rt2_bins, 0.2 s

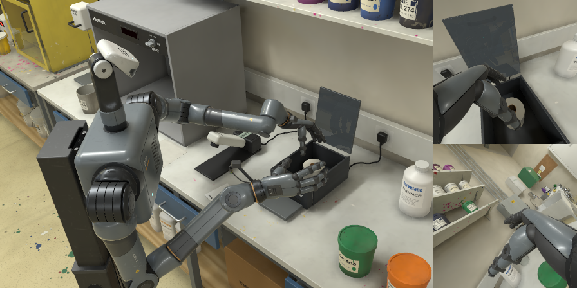R 558 -16 406, 66 75 0, 73 -64 25, 96, tips 17 -13 122, 29 106 124, 6 107 125, -18 107 121. L 630 397 176, 32 -30 -90, -70 -71 -1, 95, tips 17 9 123, 29 -103 125, 6 -102 125, -18 -102 121. Camera 441 -1082 1234, -9 82 -57, 99 5 -10

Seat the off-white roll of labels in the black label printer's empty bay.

0 128 128 128 128 128 128 0 128 128 128 128 128 128 128 128 128 128 128 128 117 135 148 110 111 129 2 128 128 128 128 128 128 128 128 128 128 128 128
